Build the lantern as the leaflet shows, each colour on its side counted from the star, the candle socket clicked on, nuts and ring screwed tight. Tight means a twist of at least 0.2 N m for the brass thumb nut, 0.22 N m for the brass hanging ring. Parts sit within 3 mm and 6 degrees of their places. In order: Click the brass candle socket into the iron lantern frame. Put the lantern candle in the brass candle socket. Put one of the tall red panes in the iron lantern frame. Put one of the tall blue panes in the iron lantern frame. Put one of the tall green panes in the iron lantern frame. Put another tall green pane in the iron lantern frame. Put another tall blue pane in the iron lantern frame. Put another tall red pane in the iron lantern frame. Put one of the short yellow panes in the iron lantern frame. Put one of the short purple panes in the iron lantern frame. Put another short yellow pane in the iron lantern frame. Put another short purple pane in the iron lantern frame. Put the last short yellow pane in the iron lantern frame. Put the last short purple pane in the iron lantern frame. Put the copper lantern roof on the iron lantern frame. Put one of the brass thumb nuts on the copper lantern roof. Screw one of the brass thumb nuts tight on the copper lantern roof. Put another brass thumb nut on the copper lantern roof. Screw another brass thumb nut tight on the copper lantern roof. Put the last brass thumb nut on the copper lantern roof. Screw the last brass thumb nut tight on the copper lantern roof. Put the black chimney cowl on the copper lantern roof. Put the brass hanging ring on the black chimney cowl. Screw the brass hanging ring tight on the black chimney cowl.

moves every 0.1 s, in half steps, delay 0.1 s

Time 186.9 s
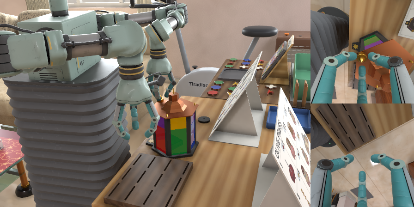C524 R481599437500600500515500401044t500470647i526515647m474515647e415537412 L497615536500600500588500547030t500523647i520489646m480488646e518553603

L497514502500336500500
L497516502500344500500t500496500i497502500m503502500
L498514501500384500500t500495500i496502500m504503500
hold
Lt500495498i493503497m506504497
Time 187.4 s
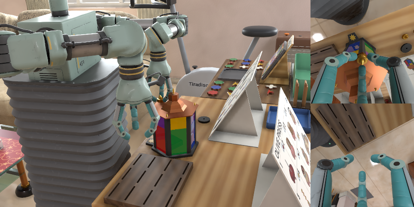C524 R481599437500600500515500401044t500470647i526515647m474515647e415537412 L497617536500600500507500600024t500520647i518490647m482490646e518563603

Lt500490495i488507494m511506494
Lm511506494
L498498501500508500500t500494497i492504496m507504497
L498496501500550500500t500494497i492505496m507504497
L500496503500598500500t500493497i491505496m508504496
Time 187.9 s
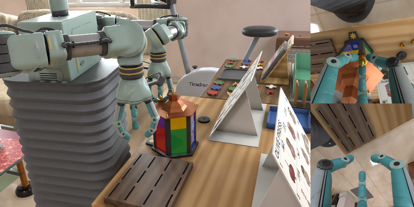C524 R481599437500600500515500401044t500470647i526515647m474515647e415537412 L497618536499600500507500600020t500519646i516491646m484491645e518563603

L500498503499638498500t500492497m509504496
L500498503500656500500i491506495
L500498503500662500500t500490496i489507494m511506495
L500496503500664500500t500490495i487508493m512507494
L500496503500664500500t500489495i486509492m513508493
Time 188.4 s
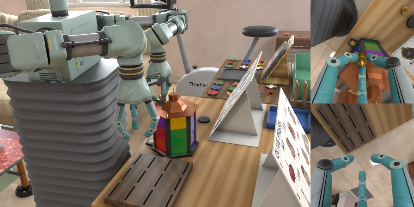C524 R481599437500600500515500401044t500470647i526515647m474515647e415537412 L497618536500600500588500548020t500518646i516491646m485491645e518554603

L500496503500664500500t500490495
L500498503500664500500i487509493
L500496503500664500500m512507494
L500496503500664500500
L500496503500664500500
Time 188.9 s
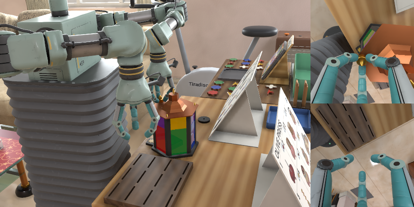C524 R481599437500600500515500401044t500470647i526515647m474515647e415537412 L497618536500600500581500441020t500517646i516491646m484491646e517545602

L500498503500664500500
L500496503500664500500
L500498503500664500500t500491496i489509493
L500496503500664500500
L500496503500664500500
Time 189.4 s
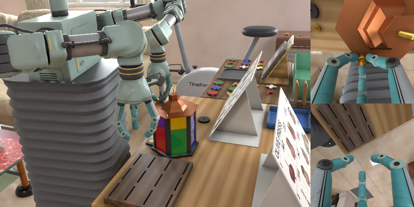C524 R481599437500600500515500401044t500470647i526515647m474515647e415537412 L497618536500600500494500400020t500518646i515491645m484491646e516538601

L500496503500666500500i489508494
L500498503501666502500
L500498503500666500500
L498498501500664500500
L498496501500664500500
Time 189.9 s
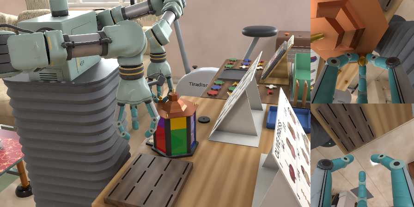C524 R481599437500600500515500401044t500470647i526515647m474515647e415537412 L497618536500600500407500463020t500518646i515491645m484492646e514532599

L500496503500664500500
L500496503500656500500t500492496i491507495m510504495
L500498503500614500500t500491496i490507494m512504494
L500498503500566500500t500490496i489508494
Lt500493497i493506496m508502496
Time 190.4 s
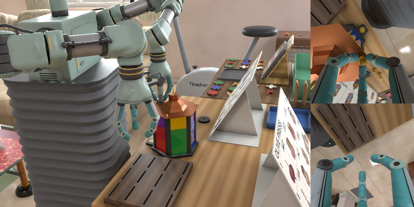C524 R481599437500600500515500401044t500470647i526515647m474515647e415537412 L497618536500600500418500558020t500519646i516491646m484492645e513529598

Lt500491496i491508495m510503495
Lt500490495i490509494m512504494
Lt500488494i488511492m514505493
Lt500494498i494506497m507502497
Lt500500501i500500501m500500501
Lt500502500i501499500m499499500
Lt500502500i502499500m498498500
L497498502
L497498502
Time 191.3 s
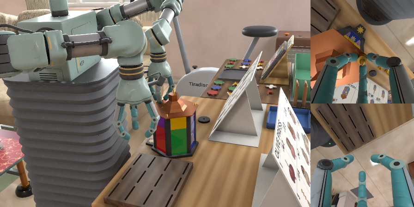C524 R481599437500600500515500401044t500470647i526515647m474515647e415537412 L497618536500600500422500563025t500522647i517489646m483491646e513528598

hold
Lt500501500i501500500
L497492502500476500500i502499500m499499501
L498480501500432500500m498498501
L500478503500388500500t500501500
L500486503500362500500
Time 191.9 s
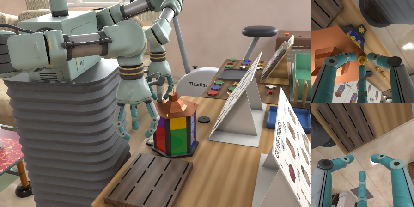C524 R481599437500600500515500401044t500470647i526515647m474515647e415537412 L497616536500600500408500540029t500523647i520488646m480489646e513528598

L498500504500352500500
L498512504500348500500
L498514501499372498500t500495500i497502500m504502500
L497510502500416500500
Lt500495500m504502500
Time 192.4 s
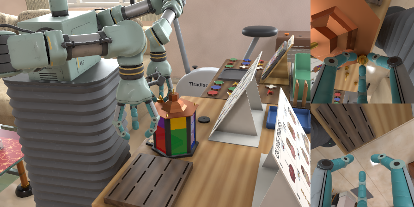C524 R481599437500600500515500401044t500470647i526515647m474515647e415537412 L497618536500600500414500449024t500520647i518490646m483490647e514533599

L497500502500486500500t500498499m502501499
Lt500494497i493504497m508505496
Lt500490495i488507494m513508493
hold
L500498503
L500498503499506498500
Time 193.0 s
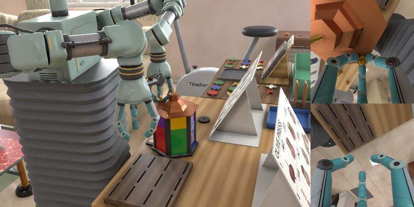C524 R481599437500600500515500401044t500470647i526515647m474515647e415537412 L497618536500600500416500446020t500518646i515491645m485491646e515533599

L500498503499514498500
L500498503500522500500
L500498503500528500500
L500498503500532500500
L500498503500532500500t500489495i489508493m514507492
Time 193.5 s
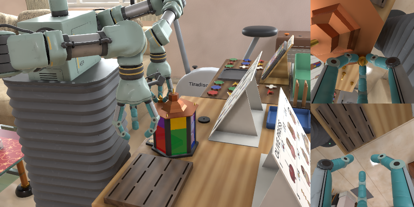C524 R481599437500600500515500401044t500470647i526515647m474515647e415537412 L497618536500600500409500458020t500518646i514490645m483493646e514533599

L500498503500532500500t500487494i488510492m517507491
L498498504500532500500t500486493i487511491m519507489
L498498504500532500500
L498496504500532500500t500485493i487512491m520507489
L500496503500532500500i486512491
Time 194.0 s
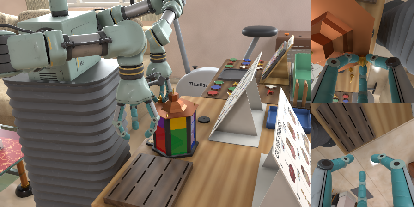C524 R481599437500600500515500401044t500470647i526515647m474515647e415537412 L497618536500600500402500481019t500518646i514490645m484493645e514532599

L500496503500532500500t500485492i486513490m521508488
L500496503500532500500
L500496503499534498500
L500496503499534498500
L500496503499534498500t500483492i486516490m523506488
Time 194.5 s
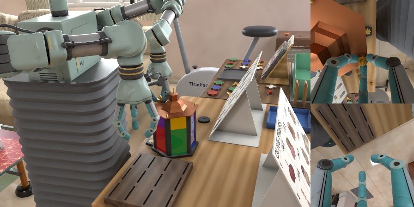C524 R481599437500600500515500401044t500470647i526515647m474515647e415537412 L497618536500600500400500501019t500518646i513489645m483495645e514531599

L498496501500528500500i486518489
L498496501t500483491i486519488m524504488
Lm523503488
Li487519489
Lt499484492m523502489
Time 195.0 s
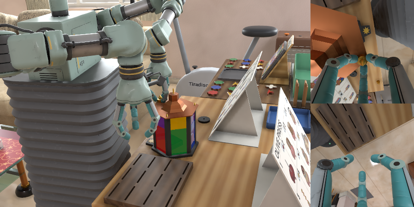C524 R481599437500600500515500401044t500470647i526515647m474515647e415537412 L497618536500600500401500512019t500518646i514489645m485493645e514530598

hold
Lt500488494i488512492m516505492
Lt500496498i497505498m506501498
Lt500501500i501500500m499501500
Lt500502500i502499500m498500500
Li503499500
Li502500500
L498498504500494500500i501500500
L498490504500462500500m500500499
L498486504500424500500
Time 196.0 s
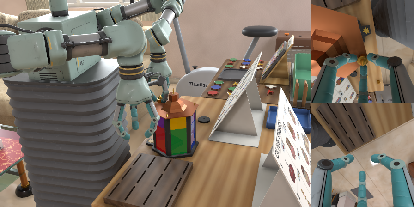C524 R481599437500600500515500401044t500470647i526515647m474515647e415537412 L497618536500600501400500508025t500521646i516487645m481493646e514530598

L498492501499394498500
L498504501499386498500t500497501i500503502m503497502
L498508501499412498500
Lt500497500i499504501m503499501
Lt500496498i495504497m505503497
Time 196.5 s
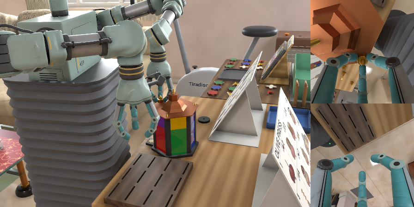C524 R481599437500600500515500401044t500470647i526515647m474515647e415537412 L497618536500600500414500448023t500519647i517490647m483490647e514533599

L500500503t500488494i485509491m515510491
Lt500486493i483509489m517512489
L500498503500502500500t500489495i487506493m513510492
L500498503500510500500t500487493i484507491m515511490
L500496503500518500500t500484492i481509489m518513488
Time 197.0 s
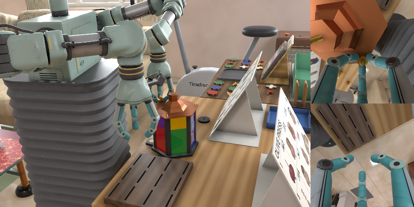C524 R481599437500600500515500401044t500470647i526515647m474515647e415537412 L497618536500600500415500447019t500518646i515491645m484491646e515533599

L500496503500526500500t500483491i480510488m520514487
L498496501500530500500t500482491i479511487m521515486
L498496501500532500500t500482490m521514485
L497496502500532500500t500484492i483510490m519512488
L498496504500532500500t500488494i488508493m516509491
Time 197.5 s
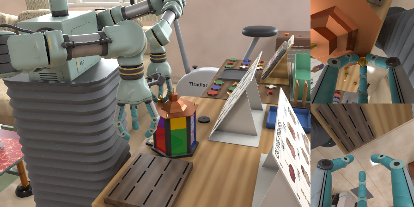C524 R481599437500600500515500401044t500470647i526515647m474515647e415537412 L497618536500600500406500467019t500518646i513490645m483494645e514533599

L498496504500530500500
L498496504500532500500t500487493i488510492m518508490
L498498504500532500500t500484492i486512491m521508488
L498496504500532500500t500482491i484514489m524509486
L498496504500532500500t500481490i483516487m526509484
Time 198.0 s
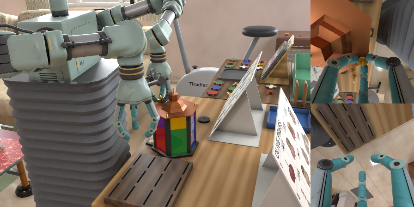C524 R481599437500600500515500401044t500470647i526515647m474515647e415537412 L497618536500600500401500486019t500518645i512488645m482496645e514532599

L498496504500532500500i484517487
L499496506500532500500i485518488m526508485
L499496506500532500500
L500496503500532500500i487520488m526506485
L500496503
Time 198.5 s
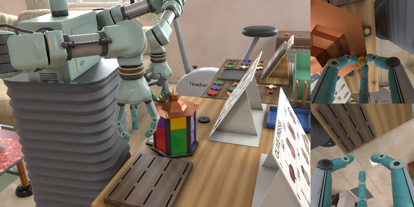C524 R481599437500600500515500401044t500470647i526515647m474515647e415537412 L497618537500600500400500509018t500518645i512487645m484498644e514531599

L498496501499514498500i486522487m524503487
Lt499482491i487523488m524502488
hold
Lt499482491i488524488m524501488
hold
Lt500491496i493512495m511503495
L498498501t500500499i499500500m500501500
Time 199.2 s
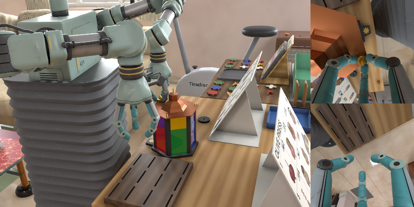C524 R481599437500600500515500401044t500470647i526515647m474515647e415537412 L497618536500600500401500513020t500519646i512486646m483499645e514531599

Lt500501500i501499500m499499500
L498498501t500502500i503499500m498498500
Lt500503500i504499500m498497500
Lt500505500i507499500m497494500
L500482503i507500501m496493501
L498454504t500503501m498492501
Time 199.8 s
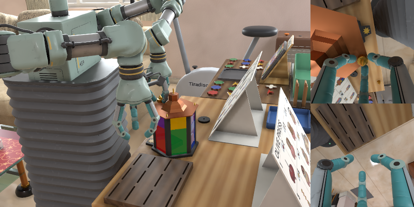C524 R481599437500600500515500401044t500470647i526515647m474515647e415537412 L497617536500600500401500513032t500525646i519485646m478492645e514530599

L504432509500486500500t500503501i505501501m498494501
L511424522500460500500m499496501
L524440539500426500500
L536468556500396500500
L543496565498376501500
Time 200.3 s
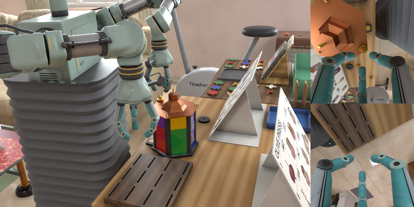C524 R481599437500600500515500401044t500470647i526515647m474515647e415537412 L500606541500600500402500482037t500527647i522486647m477487646e511524606

L548516569500366500500
L547528567500362500500e506530565
L546536566500360500500e504534559
L543540562500360500500e504540559
L541546559500360500500
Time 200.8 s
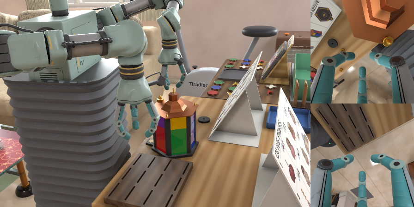C524 R481599437500600500515500401044t500470647i526515647m474515647e415537412 L510612553500600500457500410037t500527647i522486647m477487647e512529620

L538552559500360500500
L539556556502360499500
L535560554502360499500
L535562551502360499500
L535562551500360497500
